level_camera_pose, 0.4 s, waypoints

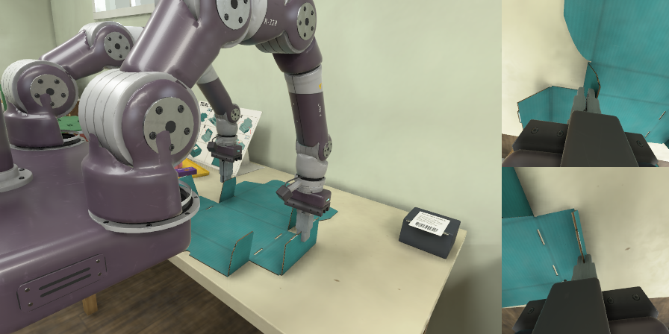R 148 383 650, 0 100 0, 80 0 -60, 2. L -65 369 967, 0 100 0, 80 0 -60, 7. Base. Camera 451, 2 32 95, 100 -5 0
R537596413500600500580500440002 L484592492500600500580500440007 B500500500

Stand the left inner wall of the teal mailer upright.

R537595413500600500580500440000 L453584491500600500580500440032
